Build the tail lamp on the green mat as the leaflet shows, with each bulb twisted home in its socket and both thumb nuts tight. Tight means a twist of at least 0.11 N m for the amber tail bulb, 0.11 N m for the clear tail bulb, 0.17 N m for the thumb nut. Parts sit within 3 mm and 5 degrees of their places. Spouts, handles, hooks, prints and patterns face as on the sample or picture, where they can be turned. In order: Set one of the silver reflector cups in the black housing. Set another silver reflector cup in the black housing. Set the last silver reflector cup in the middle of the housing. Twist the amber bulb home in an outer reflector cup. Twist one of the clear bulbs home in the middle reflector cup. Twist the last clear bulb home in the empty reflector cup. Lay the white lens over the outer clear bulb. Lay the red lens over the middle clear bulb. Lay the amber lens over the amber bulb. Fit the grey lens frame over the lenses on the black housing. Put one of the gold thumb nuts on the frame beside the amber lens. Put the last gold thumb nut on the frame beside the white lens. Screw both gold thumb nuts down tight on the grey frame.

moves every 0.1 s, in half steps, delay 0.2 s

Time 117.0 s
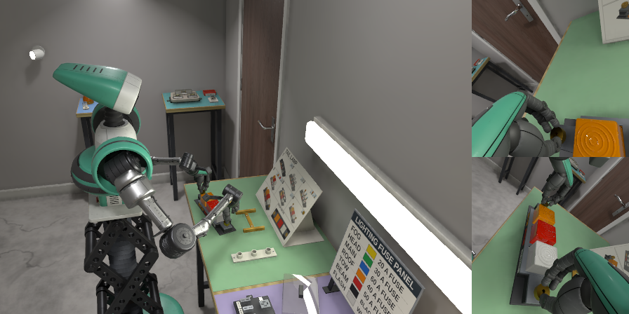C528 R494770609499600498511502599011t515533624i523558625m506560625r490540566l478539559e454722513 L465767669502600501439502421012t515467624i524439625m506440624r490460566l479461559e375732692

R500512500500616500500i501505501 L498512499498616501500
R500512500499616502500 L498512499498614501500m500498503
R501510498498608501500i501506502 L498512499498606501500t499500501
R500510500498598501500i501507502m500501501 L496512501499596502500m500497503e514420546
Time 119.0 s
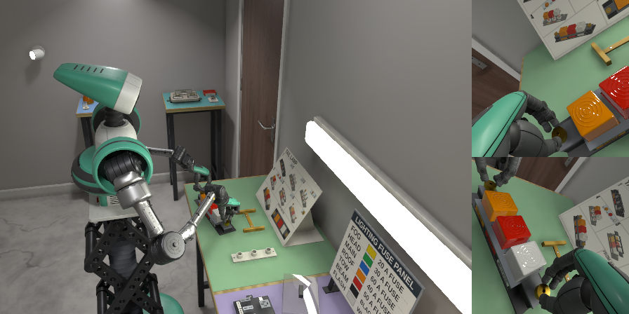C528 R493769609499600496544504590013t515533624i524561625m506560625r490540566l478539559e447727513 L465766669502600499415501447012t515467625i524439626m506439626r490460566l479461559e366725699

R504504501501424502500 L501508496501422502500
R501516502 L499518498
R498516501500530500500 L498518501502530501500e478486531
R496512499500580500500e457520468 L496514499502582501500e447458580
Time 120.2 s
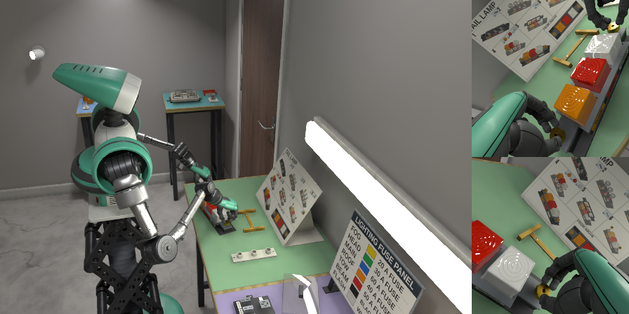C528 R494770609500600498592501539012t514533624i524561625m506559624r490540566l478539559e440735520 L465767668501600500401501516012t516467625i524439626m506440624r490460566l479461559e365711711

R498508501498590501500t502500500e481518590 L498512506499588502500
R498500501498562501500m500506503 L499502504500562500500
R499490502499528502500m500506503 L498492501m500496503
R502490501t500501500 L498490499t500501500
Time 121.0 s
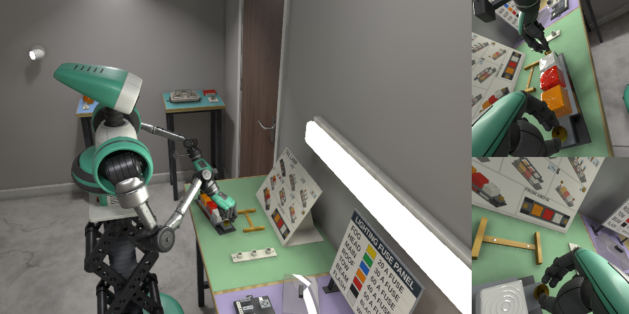C528 R493768609498600498595501470015t516533624i524561625m506564627r490540566l478539559e434741543 L465766669501600500434501575014t514468624i524439626m507437627r490460566l479461559e372702717

hold
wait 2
L502498501
hold
L500500500
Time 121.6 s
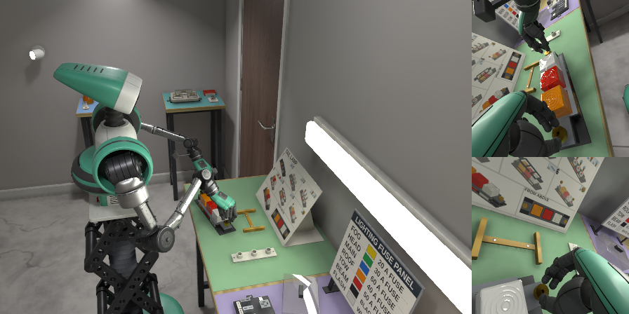C528 R493768609498600498595501470013t515533624i524561625m506561625r490540566l478539559e434741543 L465766669501600500434501575013t515467624i524439626m507439625r490460566l479461559e373702717

hold
R500500500500484500500 L498500499500486500500
R502500499500448500500 L498502499499450502500e471512491
R501500498500416500500 L499502496499416502500e450546471
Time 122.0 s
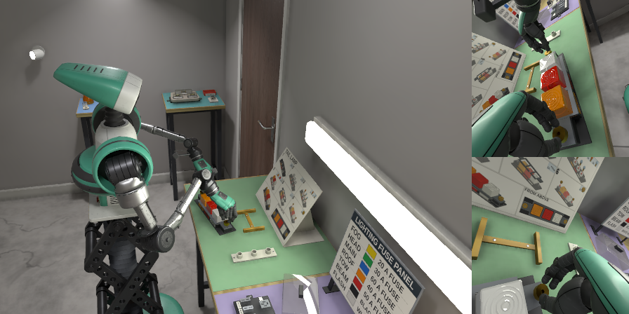C528 R493768609498600498596501471013t515533624i524561625m506561625r490540566l478539559e434741543 L465766669501600500433501574013t515467624i524439626m507439625r490460566l479461559e373702717

R499498498500398500500 L498500493500398500500e446574449
R499498498502392501500 L501498498502390499500
R501498498502388501500 L501498502502386499500
R502498499502386501500 L503498503502384499500
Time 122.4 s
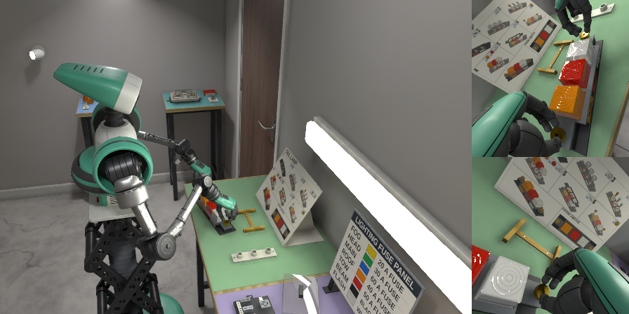C528 R493769609498600497592503540013t515533624i524561625m506561625r490540566l478539559e439736524 L464766668501600499401501514013t515467624i524439626m507439625r490460566l479461559e363715708

R504498499502386501500 L501500502502384501500
R502498499504386501500 L500500500502384501500
R502498499504386501500 L501500498502384501500
R504498499502390501500 L501500496502388501500
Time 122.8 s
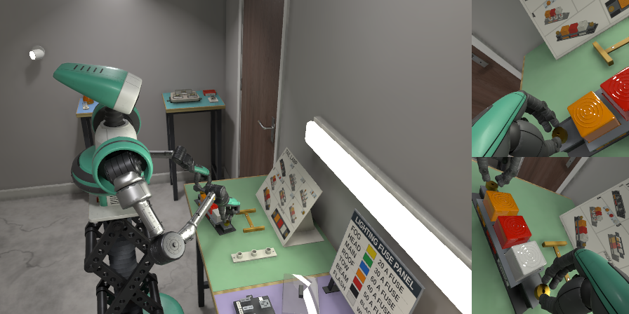C528 R493769609499600496533504594013t515533624i524561625m506561625r490540566l478539559e450724512 L465766669502600499423501437013t515467624i524439626m507439625r490460566l479461559e367735686

R504506501502426501500 L501508496501426502500
R501516502501474502500 L501518498501474502500
R498514499499536502500 L498516501502536501500
R499510498500584500500 L496512499499586502500m500499501e439464584
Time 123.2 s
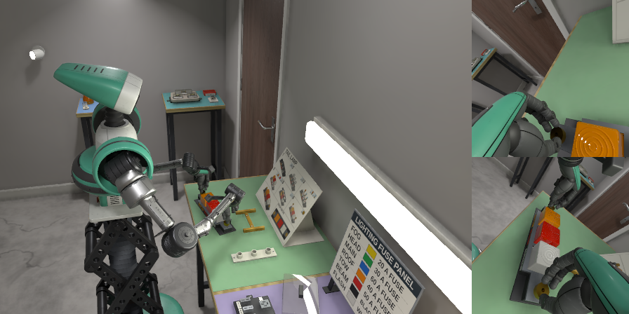C528 R494770609500600498481502598013t515533624i524561625m506561625r490540566l478539559e457720516 L466767669502600500466501406013t515467624i524439626m507439625r490460566l479461559e376742671

R499508498500608500500e443532473 L496512499499610502500e431442613
R498508499499614502500m500501502 L498512499499616502500m500499502e437422619
R498508501499618502500m500501502 L498512501499618502500e454406618
R500508500500618500500 L496512501499616502500m500498502e477394612
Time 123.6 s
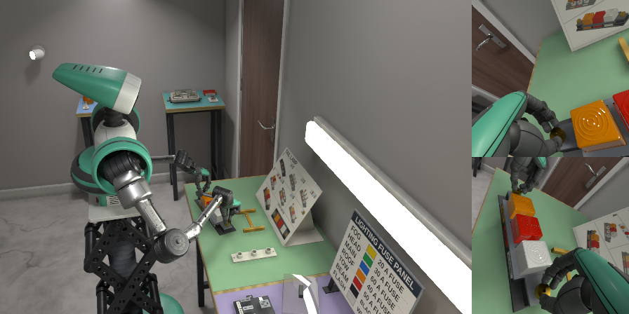C528 R494770609500600498538502592013t515533624i524561625m506560624r490540566l478539559e451723512 L465767669502600500419502441012t516467624i524439626m506440624r490460566l479461559e368736685

R500510500500614500500t501500500 L496512501499612502500t498500500e501396596
R500508500498610501500m500502502 L497512503498608501500m500497503e520408575
R498508499498604501500m500503503 L496512505498604501500
R499508502499600502500 L498512506499600502500t498500500
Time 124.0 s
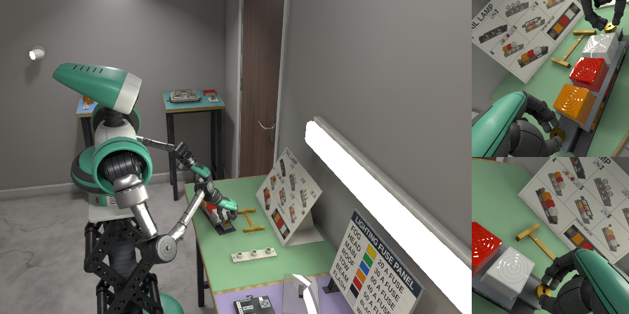C528 R493770609499600498596501526013t515533624i524561625m506559624r490540566l478539559e437737526 L465767668501600500404501529012t516467624i524439626m506440624r490460566l479461559e365711711

R498504501500584500500m501504503 L498506506500582500500
R498494501498548501500 L499496502498546499500m500496503
R498490499498500501500m501504502 L498490499498500501500m500495503e495506496
R502490499500444500500m500503501 L499492496498446501500t501500500e461532476
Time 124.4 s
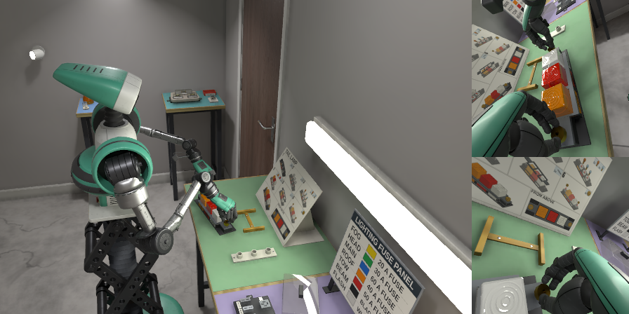C528 R493769609499600498596501472014t515533624i524561625m507561626r490540566l478539559e433742543 L465767669502600500433501574012t514467624i524439626m506441625r490460566l479461559e371706715

R501494496502404501500m499499499 L498496493499404502500m500500499e441566447
R499496496502388501500m499498498 L497498495502386501500m500502498e445584425
R499498498502386501500 L500498500502384501500
R502498501502384501500m500499499 L501498502502384499500
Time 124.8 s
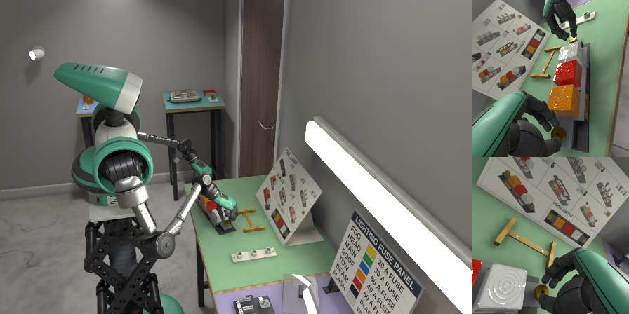C528 R493769609498600497598502518014t515533624i524561625m506563627r490540566l478539559e435740532 L465766669500600499407501537013t515467624i524439626m506438626r490460566l479461559e365713710

R502498501502384501500 L503500503502382501500
R502498499502386501500 L502500501502382501500
R502498499502386501500 L503498497502384501500
R504498499503386503500 L501498496502386501500
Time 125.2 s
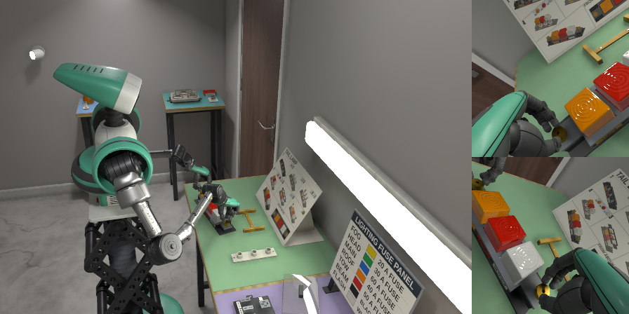C528 R493769609499600496544504590014t515533624i524561625m506561625r490540566l478539559e448726513 L465766669502600499416501446012t515467624i524439626m506439625r490460566l479461559e363736683

R504500501503404503500 L501502496502402501500
R503510503504444501500 L501514496501444502500
R499518502502498501500 L501518498501500502500
R498512499500558500500 L498514499501558502500
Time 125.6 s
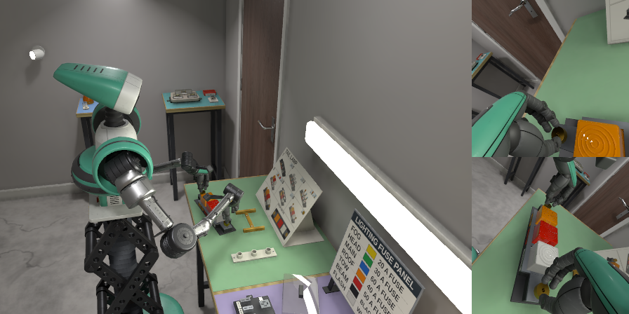C528 R494769608499600498483502599014t515533624i524561625m506561625r490540566l478539559e456721515 L465766669503600499464500407012t515467624i524439626m506439625r490460566l479461559e373743666

R499508498498598501500 L496512499499598502500e432464597
R498508499499614502500i500501501m500503502e442536483 L496512499499614502500m501498502e429446619
R498508499500616500500t500505499i499499500m500500501e436552510 L498512499499618502500e440428624
R500508500500616500500t501510497i499496499m500497500r500500497l501500498 L498512499499618502500t498501500e461414624
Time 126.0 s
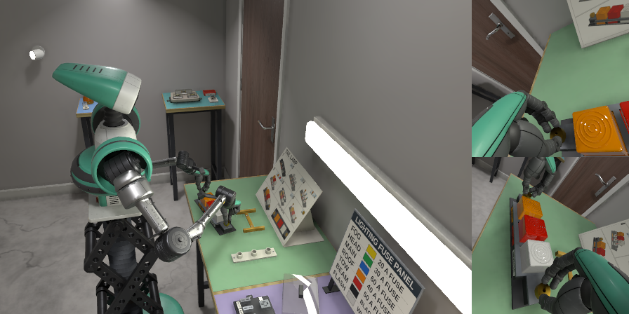C528 R494770609499600498537502593014t515533624i524561625m506561624r490540566l478539559e449724512 L465767669502600500421502439011t516466624i524439626m506440624r490460566l479461559e365737680

R500508500499618502500t501513496i499494498m500496499 L496512499498618501500m500497503e484400623
R499508502499618502500t501508498i499496499r500500497l501501497 L496512499498618501500
R499508502498616499500t501506498i500498499m500498500r500500497 L498512501498616501500t498501501
R502508501498612499500t502504499i500499500m500501501r500500497l500500498 L499512504498610501500
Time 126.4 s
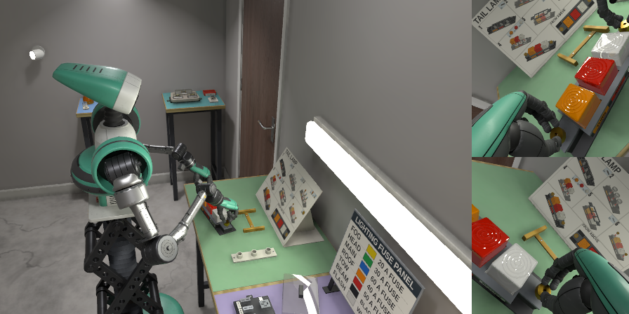C528 R493771609499600498589502545007t514537623i524559625m506558623r490540563l479539557e440733519 L465767669501600500400501509012t515467624i524439626m506440624r490460566l479461559e361724699

R502504501498600499500t501502499i500499500m500502501r500500497l500500498 L498508506498596499500m501496503
R500494500498562499500t501501500i500501500m500503501r500501498l500500498e493508565 L498498506498560499500
R500486500500514500500t501500500 L499490502500514500500t499502500m500496503e504500501
R502486499500454500500t501499501m500502501r500501501l500500501 L499492498499456502500t500501500e468522480
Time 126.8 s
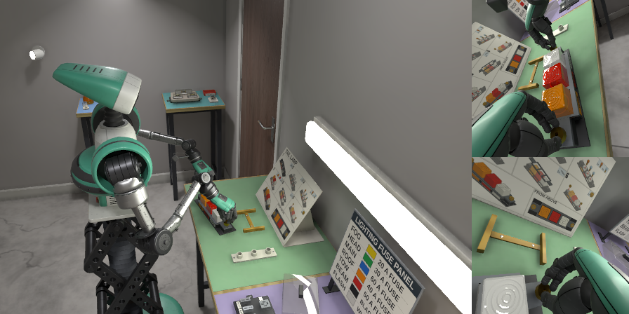C528 R493770609499600498596501472007t514537623i524560625m506559624r490540560l479540554e432742543 L465767669501600500433501574012t514467625i524439626m507439625r490460566l479461559e370710712

R501492496500410500500t500495501i500501501r500500504l500499504 L497496495499410502500t501500499m500499500e443554452
R499496496500390500500t500496501l500499503 L495498494500388500500m500502499e444572429
R499498498502386501500 L499498498502384499500m500502498
R502498501502384501500r500500502l500500502 L502498501502384499500
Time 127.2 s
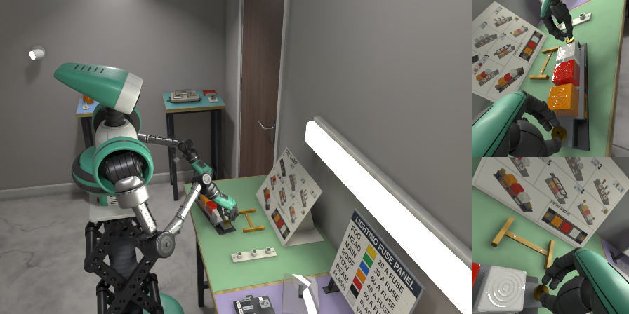C528 R493769609499600497599502514011t515535624i524561625m506560625r490541562l478539556e435740534 L465767669500600499409501541014t514467624i524439626m507437627r490460566l479461559e364715708

R502500501502384501500 L504500501502384501500m500501499
R502498499504386501500r500500502 L504500499502384501500
R502496499503386503500r500500502l501500501 L503498497502384501500
R504496499501386502500 L501498496502384501500
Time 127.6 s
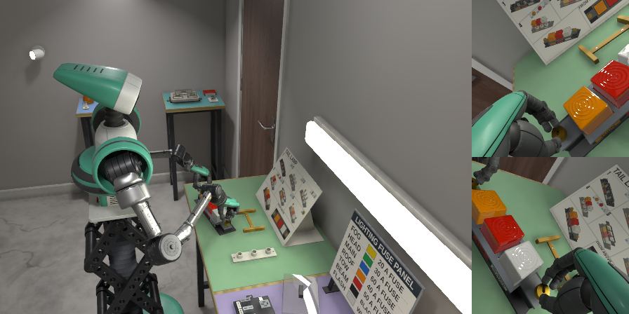C528 R493769609499600496548504588013t515533624i524561626m506560625r490540565l478539559e447727513 L465766669502600499413501450013t515467624i524439626m506439625r490460566l479461559e362736681

R504500501504396501500 L501500496501396502500
R503510503504436501500 L501510496501436502500
R501518502502486501500 L501518496502488501500
R498514499500546500500 L500514500502548501500
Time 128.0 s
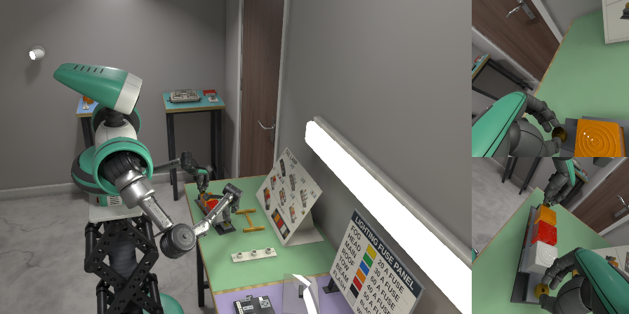C528 R494769608500600498484502599013t515533624i524561626m506560625r490540566l479539559e456721515 L465766669502600499463500407013t515467624i524439626m506439625r490460566l479461559e372744664

R496510499498592499500e453522467 L499512498499592502500e436472589
R498508499499612502500m501502502e442534478 L499512498499612502500t500497499i500502499m500499501e428454614
R500510500499616502500e436548504 L498512499499618502500t500491498i499505499m500502500r500500498l500500498e438436624
R500510500500616500500 L498512499499618502500t500486496i499507498m500504499r500500497e456420627
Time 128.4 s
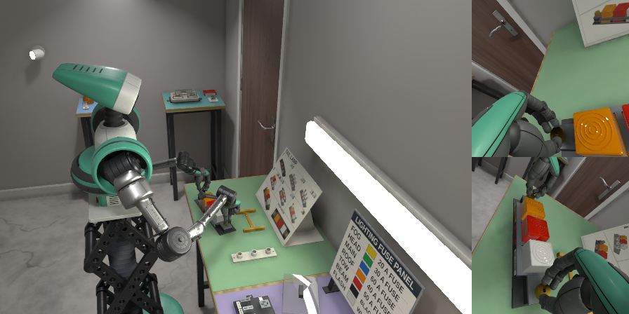C528 R493770609499600498532502595012t515533625i524560625m506560624r490540566l479539559e450724512 L465767669502600500423502436011t516467624i524440625m506441624r490460566l479461559e365739676

R498508499500618500500m500502502 L498510499498618501500t501485495i499508497m500505498l501500497
R498508499500618500500 L498510499498618501500t501488496i499507498m500503499r500500497
R499510502499618502500 L499510502498616501500t502492498i499505499m500499501r500500497l501499498
R499508502499614502500m500503503e467538609 L501508504498612499500t502496499i499503499m500497502l500500498e543434565
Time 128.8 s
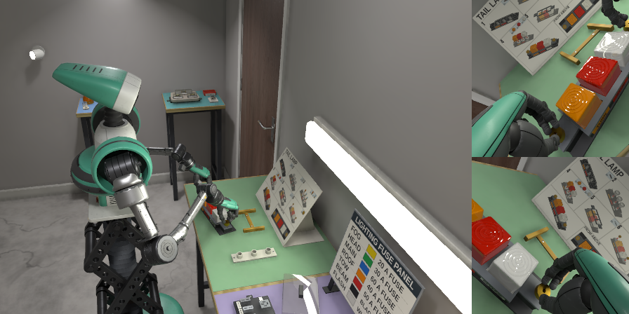C528 R493770609499600498587501549013t515533625i524561625m506560624r490540566l479539559e440733518 L465768668501600500400501504005t514463623i524441625m506445622r491460563l479461557e360726696

R500508500499604502500e479522604 L501508504498602499500t502499500i499501500m500496502r500500497l500500498
R500498500498568499500 L501498502498568499500t501500500m500496502r499499498l500500498
R498490501498530499500m500504503 L501488502500530500500t501502500i500501500m500496502l500499499
R500490500500508500500m500504502 L502488501t500501501i500500499m500498501r500499501l500500501
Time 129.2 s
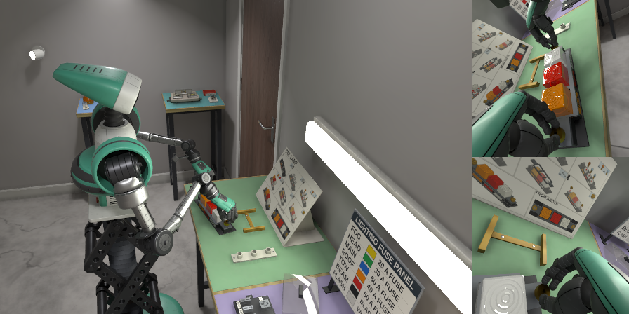C528 R493770609499600498596500473013t515533625i524561626m506560626r490540566l479539559e433741542 L465768669501600500432501573007t515463623i523441625m506442624r490460559l479460554e369712711

R501492498m500501500 L500492500t500503501i500499500m500498501r500501507l500501506
Rm500499498 Lr500501507
Rm500498498 Lm500499500
R502498501500496500500 L500498500500496500500
